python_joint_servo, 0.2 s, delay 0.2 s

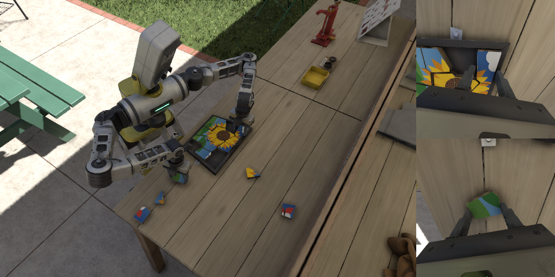R joints 107 33 -108 125 -83 75 -27, 328 -88 29, 0 0 -100, 90 44 0, 64. L joints 76 81 -73 133 91 -94 -23, 310 299 41, 0 0 -100, 96 26 0, 46. Torso joints 266. Base. Camera 965 -438 1173, -49 40 -78, 63 77 0
right.servo_j([1.863, 0.570, -1.878, 2.174, -1.452, 1.313, -0.479])
right.gripper.move(0.064)
left.servo_j([1.334, 1.411, -1.277, 2.322, 1.582, -1.635, -0.397])
left.gripper.move(0.046)
torso.move(0.266)
base.move(0.000, 0.000, 0.000)

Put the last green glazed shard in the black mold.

right.servo_j([1.940, 0.455, -1.801, 2.166, -1.325, 1.342, -0.305])
right.gripper.move(0.055)
left.servo_j([1.465, 1.238, -1.313, 2.191, 1.606, -1.762, -0.475])
left.gripper.move(0.086)
